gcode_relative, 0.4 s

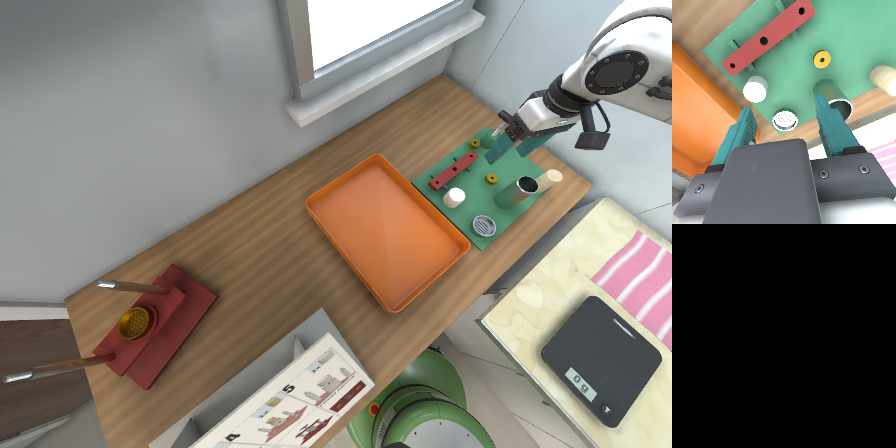R 691 -274 173, 0 1 -100, -5 -100 -1, 68. Base. Head -17 69. Camera 496 178 570, 35 -11 -93, -30 -96 0

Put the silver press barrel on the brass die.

G91 G1 X-51.7 Y-64.6 Z-17.6
